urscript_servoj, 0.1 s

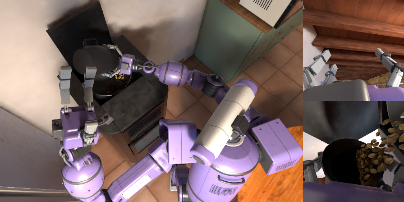R joints 102 -10 -62 57 -41 0 63, 458 589 1244, 10 99 10, -69 15 -71, 119. L joints -46 50 127 119 71 26 116, 16 414 1765, 27 -33 90, -90 -42 11, 128. Torso joints 484. Camera -160 255 2143, 41 6 -91, 9 -100 -2
servoj([1.7765, -0.1712, -1.0768, 0.9997, -0.7166, -0.0008, 1.1014]) # right
rq_move(17) # right
servoj([-0.8042, 0.8683, 2.2243, 2.0855, 1.2356, 0.4539, 2.0307]) # left
rq_move(0) # left
set_torso([0.484])

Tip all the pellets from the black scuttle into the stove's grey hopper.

servoj([1.7720, -0.1719, -1.0633, 1.0082, -0.6710, -0.0324, 1.1376]) # right
rq_move(59) # right
servoj([-0.8041, 0.8678, 2.2258, 2.0870, 1.2365, 0.4527, 2.0306]) # left
